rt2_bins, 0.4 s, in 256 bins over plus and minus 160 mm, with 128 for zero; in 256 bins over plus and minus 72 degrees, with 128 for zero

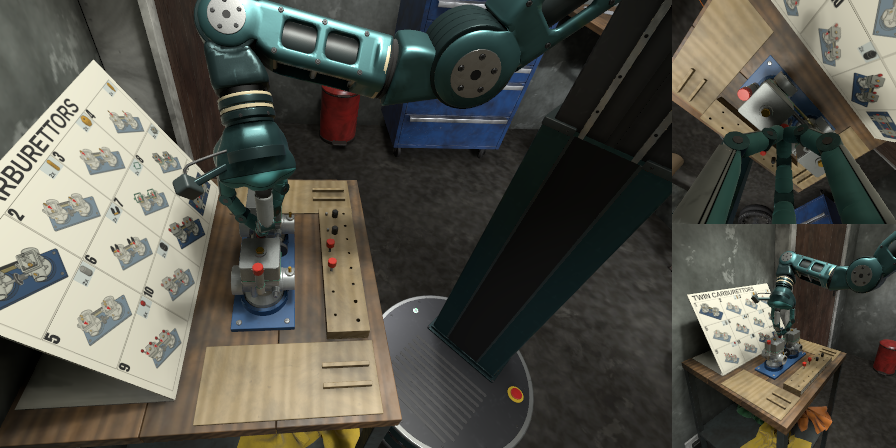R 465 -273 145, 1 0 -100, -38 -93 0, 0, tips 0 -8 152, 5 3 151, -7 4 152. Base. Camera 657 40 520, -52 -46 -72, -72 69 8

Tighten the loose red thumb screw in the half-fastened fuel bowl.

0 128 127 126 128 128 48 255 128 131 126 124 126 125 133 125 125 128 128 128
